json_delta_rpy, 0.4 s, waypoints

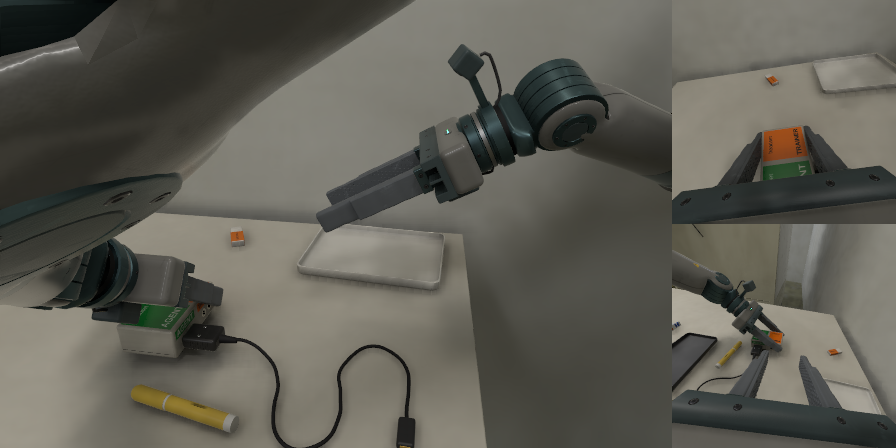R 582 187 162, 69 55 -47, 62 -79 0, 56. L 728 322 36, 46 -62 -63, -80 -60 0, 70. Camera 207 529 372, 67 -61 -41, -68 -73 -1

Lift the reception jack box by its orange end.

{"right": {"position": {"x": 36.8, "y": 29.4, "z": -12.7}, "rotation": {"roll": 0.5, "pitch": -0.3, "yaw": -0.6}, "grip": 0.43}, "left": {"position": {"x": 24.5, "y": -47.1, "z": 63.9}, "rotation": {"roll": -0.1, "pitch": -0.2, "yaw": 0.0}, "grip": 0.46}}
